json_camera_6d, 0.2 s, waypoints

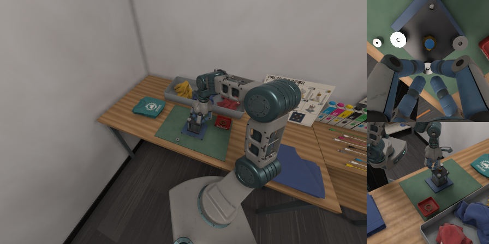R 103 -14 751, 0 64 76, 94 25 -21, 20, tips 0 -20 157, 19 0 158, 0 19 158, -19 0 158. Base. Camera 734, 0 -65 -76
{"arm": {"position": [0.103, -0.014, 0.751], "rotation": [0.327, -0.722, 0.610, 0.945, 0.251, -0.210], "gripper": 0.020, "thumb": [0.000, -0.020, 0.157], "index": [0.019, 0.000, 0.158], "middle": [0.000, 0.019, 0.158], "ring": [-0.019, 0.000, 0.158]}, "base": [0.000, 0.000, 0.000]}

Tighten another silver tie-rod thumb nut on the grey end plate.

{"arm": {"position": [0.103, -0.014, 0.751], "rotation": [-0.103, -0.760, 0.642, 0.995, -0.077, 0.068], "gripper": 0.027, "thumb": [0.000, -0.023, 0.157], "index": [0.023, 0.000, 0.158], "middle": [0.000, 0.023, 0.158], "ring": [-0.023, 0.000, 0.158]}, "base": [0.000, 0.000, 0.000]}
